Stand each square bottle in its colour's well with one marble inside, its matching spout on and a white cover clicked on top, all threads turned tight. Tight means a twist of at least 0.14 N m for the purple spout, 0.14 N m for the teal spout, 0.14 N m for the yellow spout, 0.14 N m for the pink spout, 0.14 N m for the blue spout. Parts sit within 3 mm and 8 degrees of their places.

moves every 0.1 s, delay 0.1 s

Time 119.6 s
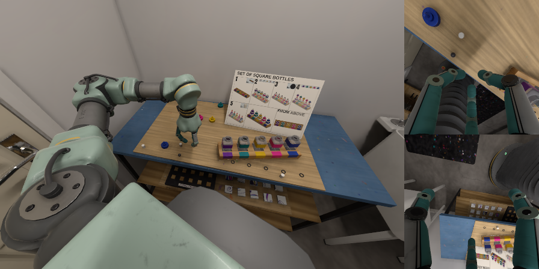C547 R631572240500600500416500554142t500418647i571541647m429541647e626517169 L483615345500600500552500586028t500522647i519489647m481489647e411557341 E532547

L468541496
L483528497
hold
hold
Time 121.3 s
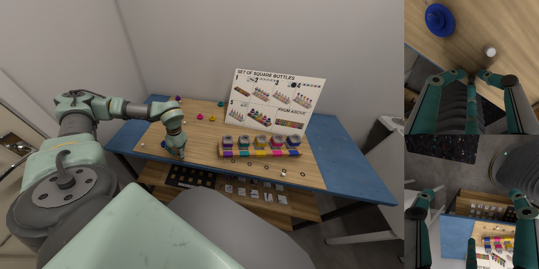C547 R631570240500600500416500554142t500418647i571541647m429541647e626516170 L473633344500600500552500586028t500522647i519489647m481489647e404563336 E532547

hold
L499499499
hold
Lt500495500i496502500m504502500
Lt500494500i495503500m505503500
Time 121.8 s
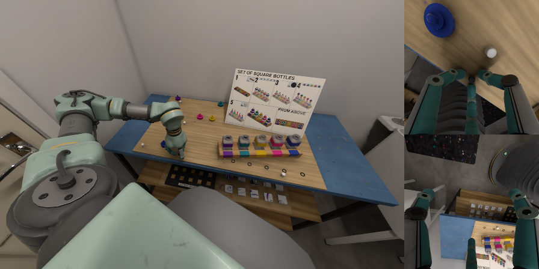C547 R631570240500600500416500554142t500418647i571541647m429541647e626516170 L473633344500600500552500586028t500522647i519489647m481489647e404563336 E532547

Lt500494500
Lt500494500i495503500m505503500
Lt500497500i497501500m503502500
Lt500495498i494503498m506503498
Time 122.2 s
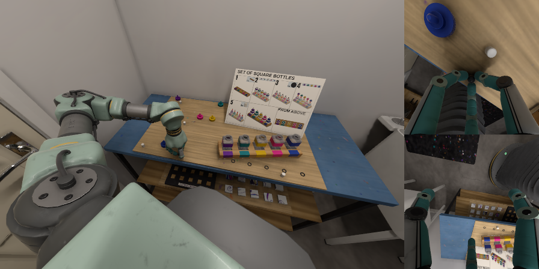C547 R631570240500600500416500554142t500418647i571541647m429541647e626516170 L473633344500600500552500586014t500514647i514492647m486492647e404563336 E532547

Lt500492496i490506494m510506494
Lt500489494i486508491m514508491
hold
Li487507493m513507493
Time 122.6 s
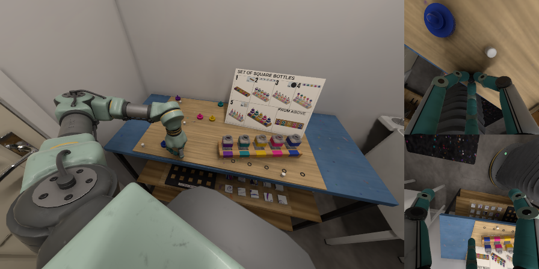C547 R631570240500600500416500554142t500418647i571541647m429541647e626516170 L473633344500600500552500586010t500512646i512493646m488493646e404563336 E532547

L500497499
L500489499
L502479499
L507468500
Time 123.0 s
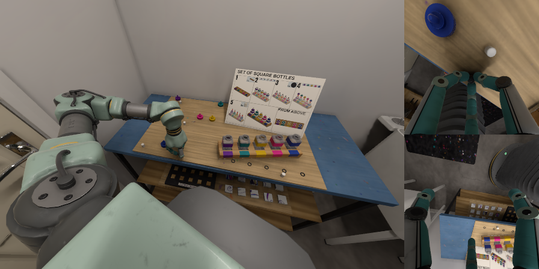C547 R631570240500600500416500554142t500418647i571541647m429541647e626516170 L473632344500600500552500586010t500512646i512493646m488493646e404562336 E532547

L515461500
L532456501
L548454502
L563455503
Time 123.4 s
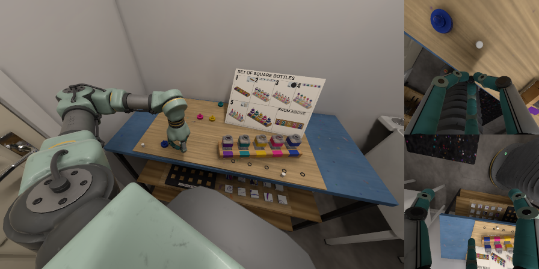C547 R631569240500600500416500554142t500418647i571541647m429541647e626516170 L481619345500600500552500586010t500512646i512493646m488493646e411559341 E532547

L573458503
L578463503
L580467503
L581470504
